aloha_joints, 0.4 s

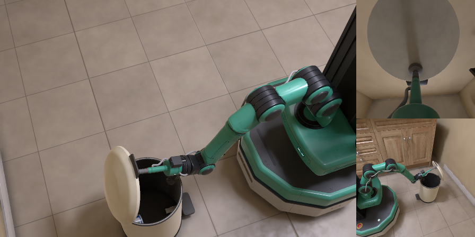R joints -6 33 42 75 5 -85 -3, 742 49 536, 90 0 43, -1 100 0, 40. Torso joints 92. Camera 780 581 1823, -16 -45 -88, -94 33 0
[-0.108, 0.572, 0.734, 1.302, 0.094, -1.483, -0.050, 1.00, 0.092]

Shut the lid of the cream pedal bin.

[-0.112, 0.311, 0.797, 1.609, 0.087, -1.340, -0.043, 1.00, 0.092]
